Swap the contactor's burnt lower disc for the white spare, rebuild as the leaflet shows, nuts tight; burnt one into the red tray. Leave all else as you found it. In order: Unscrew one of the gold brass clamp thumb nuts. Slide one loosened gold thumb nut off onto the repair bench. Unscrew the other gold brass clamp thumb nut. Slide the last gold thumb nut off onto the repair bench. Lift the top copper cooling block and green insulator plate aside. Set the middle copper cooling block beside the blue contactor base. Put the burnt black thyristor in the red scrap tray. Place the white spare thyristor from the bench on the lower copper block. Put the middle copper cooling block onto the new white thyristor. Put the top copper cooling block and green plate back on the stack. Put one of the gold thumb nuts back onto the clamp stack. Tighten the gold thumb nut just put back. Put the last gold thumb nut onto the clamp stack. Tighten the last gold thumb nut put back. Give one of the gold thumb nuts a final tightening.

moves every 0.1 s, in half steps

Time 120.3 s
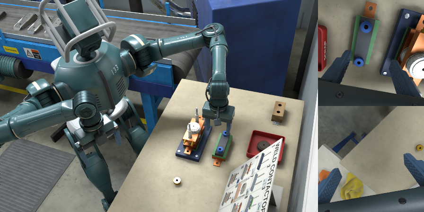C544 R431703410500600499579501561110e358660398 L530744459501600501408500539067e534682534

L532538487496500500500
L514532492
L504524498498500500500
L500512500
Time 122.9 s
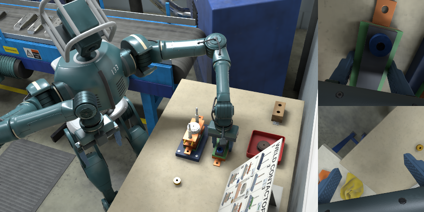C544 R431703410500600499579501561110e358660398 L534768458500600500408500539054e535692531

L498434498
L494410500
L490400502e496462512
L484400504e496464514
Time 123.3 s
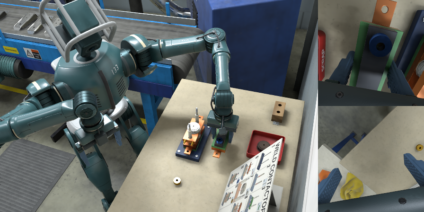C544 R431703410500600499579501561110e358660398 L533752458500600499408501539054e534686534

L476406508e494464512
L470410511
L462414515
L454420519
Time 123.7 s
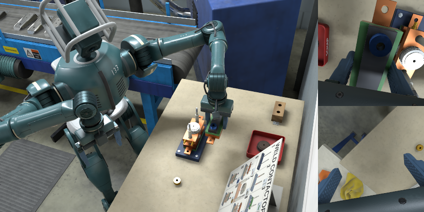C544 R431703410500600499579501561110e358661398 L526734461501600500408501539054e533679537

L446426523500502500500
L438438525
L434452527
L440470525
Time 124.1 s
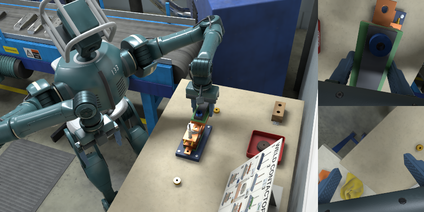C544 R431703410500600499579501561110e358660398 L513722466501600500408501540054e532675540

L452488521e498490508
L468504513e498492504
L484512506
L494514500
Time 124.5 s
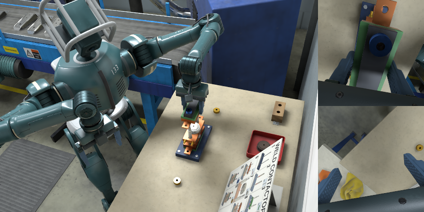C544 R431703410500600499579501561110e358660398 L506723469501600500408501540054e532674541

L498512500
L498504500
hold
hold
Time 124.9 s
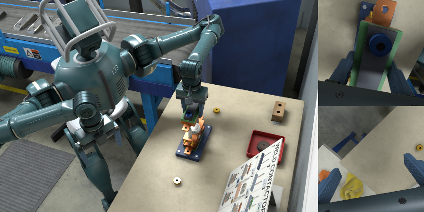C544 R431703410500600499579501561110e358660398 L506726469501600500408501540054e532675540

L498498502498498500500
L498508502
L498518502
L498522500
